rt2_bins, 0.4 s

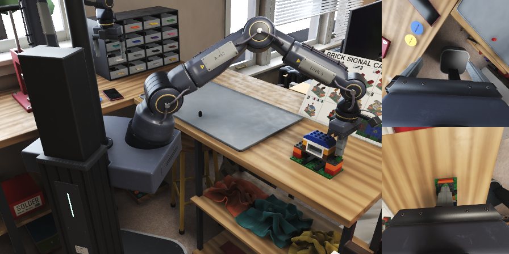R 164 -754 89, 0 -1 -100, -82 57 0, 0. L 433 186 268, 0 0 -100, 0 -100 0, 110. Base. Camera -863 -586 700, 84 27 -48, 29 -96 -3

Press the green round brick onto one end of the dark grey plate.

0 128 128 135 129 128 128 255 128 128 128 128 128 128 0 128 128 128
